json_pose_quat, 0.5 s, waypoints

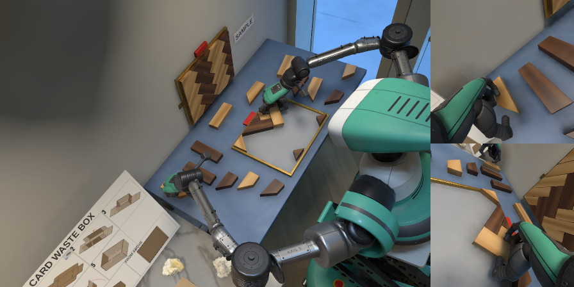R 557 -162 822, -1 1 -100, 70 71 0, 23, tips 17 21 107, 17 72 108, 6 45 63, -10 43 56, -22 42 51. L 651 309 830, -8 0 -100, -100 -1 8, 30, tips 16 -16 107, 16 -78 108, 6 -44 74, -10 -40 66, -21 -39 59. Base. Camera 62 665 1990, 43 -41 -81, -81 -57 -14
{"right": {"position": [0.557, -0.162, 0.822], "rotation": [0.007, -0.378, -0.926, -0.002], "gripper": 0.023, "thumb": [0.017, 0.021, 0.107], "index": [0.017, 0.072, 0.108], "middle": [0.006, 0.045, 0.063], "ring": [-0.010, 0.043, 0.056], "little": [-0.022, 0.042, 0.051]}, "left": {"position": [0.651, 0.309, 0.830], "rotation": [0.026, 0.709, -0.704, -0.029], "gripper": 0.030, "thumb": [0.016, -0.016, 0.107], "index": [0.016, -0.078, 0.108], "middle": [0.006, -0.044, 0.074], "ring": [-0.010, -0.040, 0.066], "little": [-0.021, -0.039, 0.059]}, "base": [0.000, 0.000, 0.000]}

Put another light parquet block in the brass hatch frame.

{"right": {"position": [0.557, -0.162, 0.821], "thumb": [0.017, 0.020, 0.107], "index": [0.017, 0.073, 0.108], "little": [-0.021, 0.041, 0.051]}, "left": {"position": [0.656, 0.310, 0.833], "rotation": [0.026, 0.778, -0.627, -0.022], "thumb": [0.015, -0.016, 0.107], "index": [0.015, -0.079, 0.108]}}
